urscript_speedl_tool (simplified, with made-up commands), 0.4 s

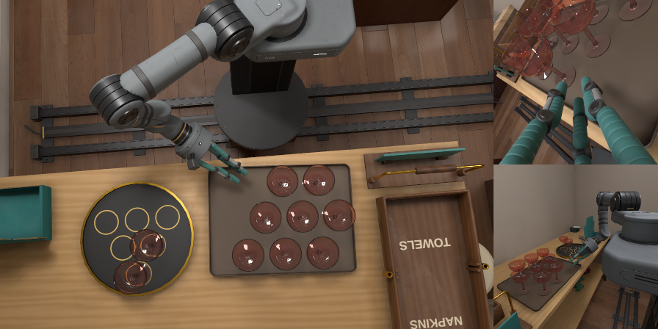R -17 1321 197, 74 51 -44, -51 -1 -86, 26. Base. Camera 2253, 1 99 17, 100 -1 0

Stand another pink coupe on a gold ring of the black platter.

speedl(in_tool([0.016, -0.074, 0.036, 0.19, 0.10, -0.12]), a=5)
rq_move(203)
set_base([0.000, 0.000, 0.000])
